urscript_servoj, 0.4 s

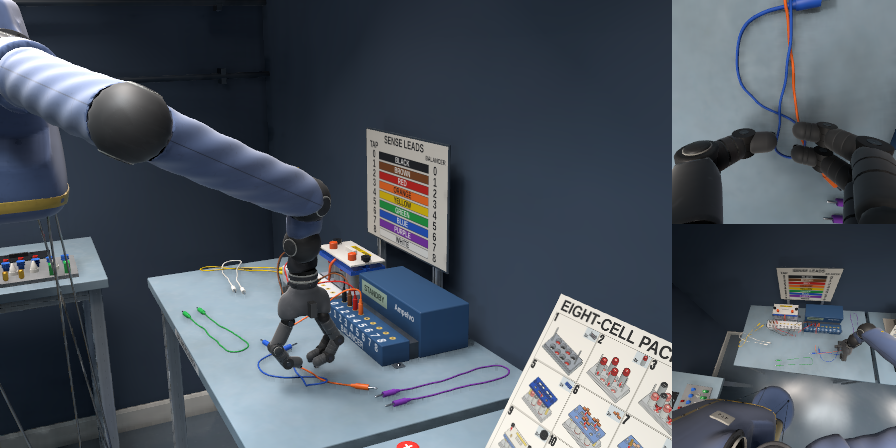R joints 68 75 -96 104 -65 -12 114, 569 -594 37, -1 -1 -100, 100 4 -1, 16, tips 0 -20 157, 15 19 159, -15 19 159. Torso joints 931. Base. Camera 88 -1854 690, 39 88 -25, 91 -41 -2
servoj([1.1892, 1.3173, -1.6800, 1.8073, -1.1332, -0.2078, 1.9851])
rq_move(228)
set_thumb([0.000, -0.020, 0.157])
set_index([0.015, 0.019, 0.159])
set_middle([-0.015, 0.019, 0.159])
set_torso([0.931])
set_base([0.000, 0.000, 0.0000])

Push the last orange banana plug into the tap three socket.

servoj([1.1430, 1.3082, -1.6857, 1.7668, -1.0773, -0.2060, 2.0064])
rq_move(226)
set_thumb([0.000, -0.021, 0.159])
set_index([0.015, 0.019, 0.160])
set_middle([-0.015, 0.019, 0.160])
set_base([0.000, 0.000, -0.0007])
